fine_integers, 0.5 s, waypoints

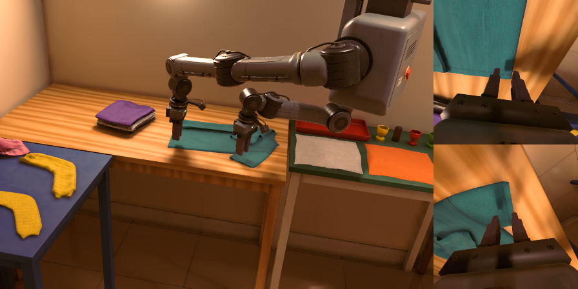R 379 78 848, 5 -1 -100, 8 100 0, 27. L 634 149 852, 3 1 -100, -43 90 0, 27. Base. Camera -258 1356 1628, 45 -76 -47, -84 -54 7
37906,7771,84780,1202,30873,-53,2727,63437,14915,85223,-6853,30369,73,2709,0,0,0

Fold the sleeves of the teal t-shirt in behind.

35586,8128,82679,2138,31121,-47,2727,63450,15195,82515,-6289,30487,66,2709,6,-9,-1
